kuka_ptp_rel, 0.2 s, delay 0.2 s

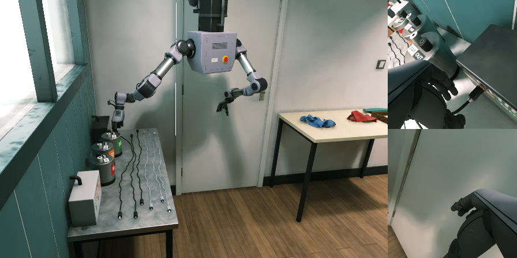R joints -52 8 123 6 -34 0, 182 -286 95, 0 1 -100, 100 7 0, 96, tips 15 -12 123, 26 105 124, 5 106 125, -16 106 122, -40 102 103. L joints -24 50 93 34 -88 152, 238 612 111, 21 -8 -97, 79 -57 22, 34, tips 15 -22 124, 23 -72 125, 5 -71 125, -11 -40 66, -27 -37 60. Torso joints 610. Base. Camera -1575 1177 878, 77 -51 -38, -55 -84 3

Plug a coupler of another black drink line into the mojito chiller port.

R: PTP_REL {A1 0.01, A2 0.07, A3 -0.01, A4 -0.01, A5 0.01, A6 0.08}
L: PTP_REL {A1 -0.21, A2 -3.10, A3 1.69, A4 -6.66, A5 0.08, A6 -6.35}
L: GRIP(34.3)
